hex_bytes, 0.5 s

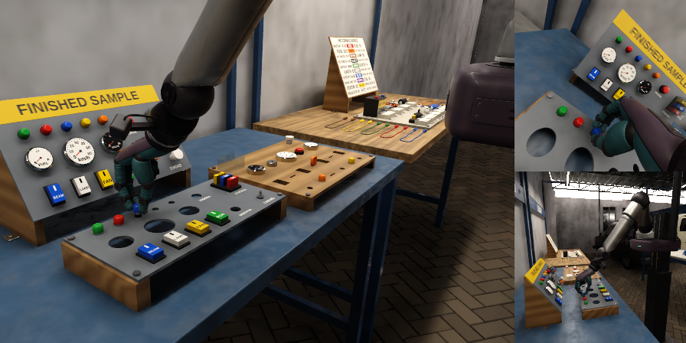R -199 296 648, 0 100 1, -82 -1 58, 9, tips 15 34 124, 24 58 125, 5 58 126, -10 43 56, -22 42 51. Base. Camera 335, 1 33 94, 100 -4 0

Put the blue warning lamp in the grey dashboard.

7FF7FF81B800800800FFF800800800800800800800800800800800800800800800800800800
